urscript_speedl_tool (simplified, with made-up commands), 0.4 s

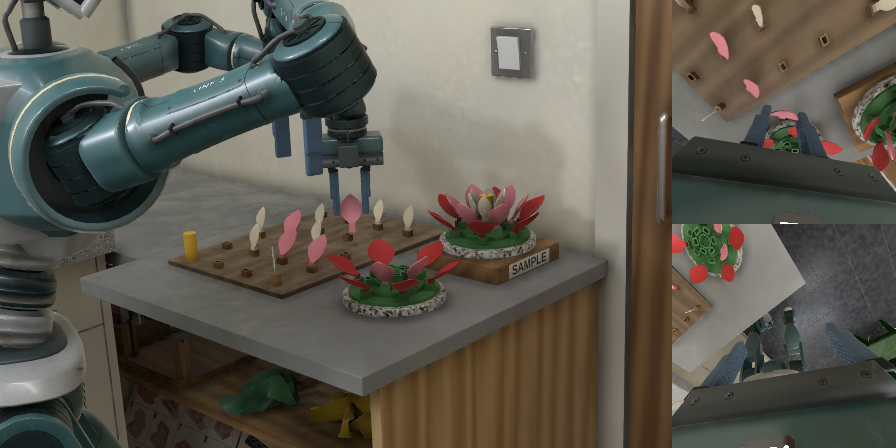R -69 324 1418, 0 100 0, 36 0 -93, 110. L -4 495 1773, -1 100 2, 100 1 2, 36. Base. Camera 1472, -2 28 96, 100 6 0

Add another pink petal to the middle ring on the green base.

right: speedl(in_tool([0.000, 0.000, 0.000, 0.00, 0.00, 0.00]), a=5)
right: rq_move(0)
left: speedl(in_tool([-0.184, -0.002, -0.007, 0.06, 0.05, -1.96]), a=5)
left: rq_move(181)
set_base([0.000, 0.000, 0.000])
